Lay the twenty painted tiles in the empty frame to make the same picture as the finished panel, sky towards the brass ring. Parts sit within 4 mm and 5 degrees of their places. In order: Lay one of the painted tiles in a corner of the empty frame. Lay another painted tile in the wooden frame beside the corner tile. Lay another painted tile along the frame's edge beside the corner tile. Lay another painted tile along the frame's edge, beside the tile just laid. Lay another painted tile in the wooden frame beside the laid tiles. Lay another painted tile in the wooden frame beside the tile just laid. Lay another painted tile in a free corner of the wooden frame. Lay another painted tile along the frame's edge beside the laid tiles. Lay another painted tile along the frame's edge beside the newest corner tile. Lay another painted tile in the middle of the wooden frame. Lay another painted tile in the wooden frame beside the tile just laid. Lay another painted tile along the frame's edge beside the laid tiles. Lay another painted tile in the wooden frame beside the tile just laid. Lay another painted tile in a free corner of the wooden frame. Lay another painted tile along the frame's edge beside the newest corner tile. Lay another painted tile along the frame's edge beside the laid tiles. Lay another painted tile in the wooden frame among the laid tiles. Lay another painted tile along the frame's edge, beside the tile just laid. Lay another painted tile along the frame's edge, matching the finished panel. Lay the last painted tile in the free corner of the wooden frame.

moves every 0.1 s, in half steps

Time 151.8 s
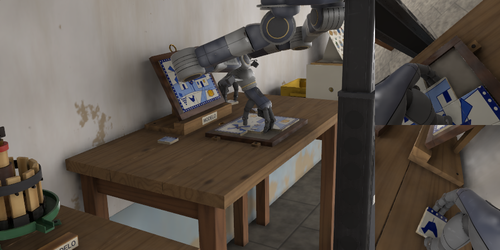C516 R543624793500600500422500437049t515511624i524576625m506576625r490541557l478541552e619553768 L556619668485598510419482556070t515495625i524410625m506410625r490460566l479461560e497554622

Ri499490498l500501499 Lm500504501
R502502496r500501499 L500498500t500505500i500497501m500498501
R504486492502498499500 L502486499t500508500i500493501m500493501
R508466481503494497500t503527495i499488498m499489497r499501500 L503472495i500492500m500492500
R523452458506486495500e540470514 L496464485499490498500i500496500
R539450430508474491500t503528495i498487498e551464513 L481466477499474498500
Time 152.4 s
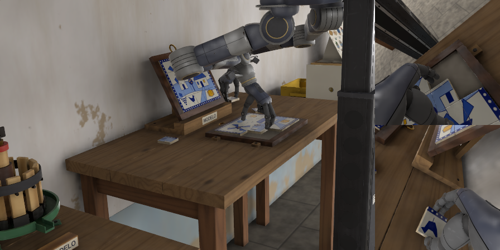C516 R545619789502600502426503433049t515512624i524576625m506577625r490543556l478542551e625550770 L555614667485598509417482553086t515503625i524402626m506403626r490460566l479461560e496552621

R552456402511462488500m500488497e553468509 L459478469500456500500i500501500
R558466381512454490500t502527495e551470505 L443492461500442500500m500501500
R556478372511450491500e540476501 L433500459500432500500e514490368
R554490372512450493500e524482501 L427500461501426502500e528488369
R551496372509450495500e511486501 L424498466499424506500e536488386
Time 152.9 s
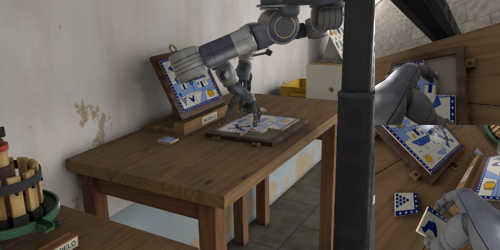C516 R560611758506598517461518410049t515512624i523577625m506577625r489543556l478542551e638542771 L539611657482598500402482500085t515503625i524403626m506403626r490460566l479461560e499549589

R548498371507450497500e497490503 L426498472499424508500e538488407
R544498372506450498500e480494504 L426498478499424508500
R538498372502450499500e463498505 L422498483498424507500
R532498371499452498500t501526496 L420498490497424503500
R530500371497452500500 L420500493500424500500
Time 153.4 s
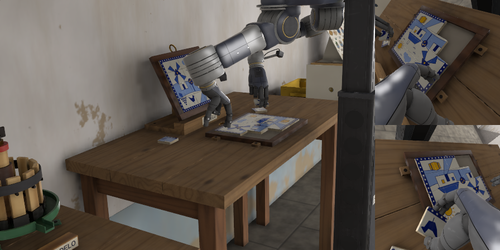C516 R571611723498597523508523403049t515512624i523577625m506577625r489543556l478542551e632541772 L517611651483597484429476434085t515503625i524403626m506403626r490460566l479461560e509547569

R524500370494450499500 L419500498503426500500
R518500370493450498500e387522484 L419500501506426498500e522508480
R514502371492452496500e372524469 L418502507509424498500
R508504370488452494500e369536449 L418504510512424498500
R504504368487452493500e367540427 L417502515516424500500
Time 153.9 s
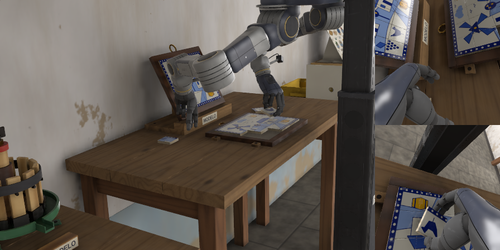C516 R574612686492599513553516416049t515512624i523576625m506577625r489543556l478542551e600548765 L494612652499599483492483402085t515503625i524403626m506403626r490460566l479461560e516550563

R501504371487452490500e372534411 L420504518517426502500
R498510386488456489500 L431508520517434505500
R495516404490464490500 L445512521516446507500
R496520431491476492500 L463518517512462508500
R499520460492486493500 L480520514508476507500
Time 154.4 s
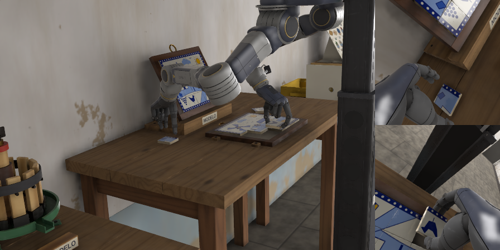C516 R573615656499600502580502440049t515512624i523576625m506577625r489543556l478542551e574557740 L476615657501600498547498412085t515503625i524403626m506403626r490460566l479461560e519559564

R500514484495492497500 L493512508
R502504496t500526496i500487498m500489497 L503504503501498502500
hold
L503498500
hold
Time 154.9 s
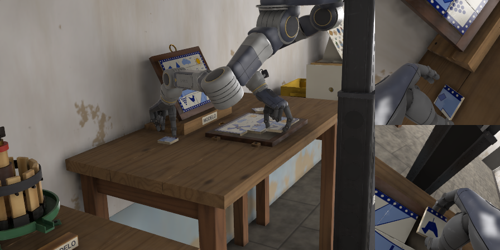C516 R573617654501600500582499443049t513512624i525576626m507577625r489543556l478542551e573559738 L475617659500600500551500414085t515503625i524403626m506403626r490460566l479461560e520562565

hold
R503500503t503525496i498488498 L504498502
R501500504 L504496502
R503500503
hold
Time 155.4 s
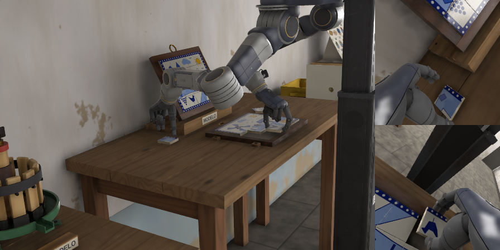C516 R573617655501600499582499443049t514512624i524576626m507577625r489543556l478542551e573559738 L475617659500600500551500414085t515503625i524403626m506403626r490460566l479461560e520561565

Rt503526496
hold
R503504500501502502500 L504510499
R503514500501504502500 L504530499
R504514502500504500500 L504540499
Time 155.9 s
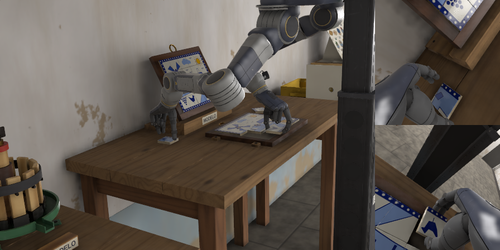C516 R573619655500600500581500442049t514512625i524576626m507577625r489543556l478542551e573559738 L475621658500600500551500414085t515503625i524403626m506403626r490460566l479461560e521563565

R507508505 L503536500
R505502506499500498500 L503522500
R503500503496500495500e504500505 L503508500
R500502503494500492500e505504503 Lm500499500
R500502503492500491500e508508504 Lm500499500
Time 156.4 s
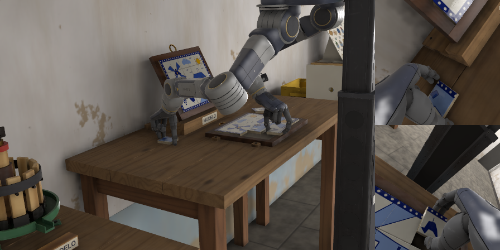C516 R574620655505600496581494441049t514512625i524576626m507577625r489543556l478542551e575561739 L475625659499600501551501414085t515503624i524403626m506403625r490460566l479461560e523566566

R501500502494500492500t503526495 L502504499497500500500
R501500502 Lt501500500
Lm500498501
hold
hold
Rt501513499i499493499m499494499 L503506500499498498500t500492500i500507500m500509501
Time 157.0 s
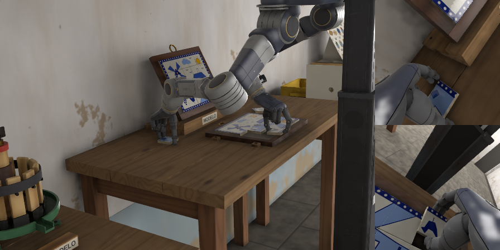C516 R574620655507600495581491442049t515512624i524576626m506577625r489543556l478542551e576562740 L475625658499600501551501414085t515503624i524403626m507403625r490460566l479461560e523566566

R501500502501500502500t499500500i500499500m500499500 Lt500488500i500511500m499512500
R503500500504500505500t500499500i500502500m500502500 Lt500488500i500511500
R504498499508500509500t500498500i500503500m500503500 Lt500488500i500511500m500512500
R505494496512498518500t500497500i500504500m500504500 Lt500487500i500511500m500512500
R503490495516498523500t500493500i500509500m500508500r500499502l500499501 Lt500487500i500511500m500511500
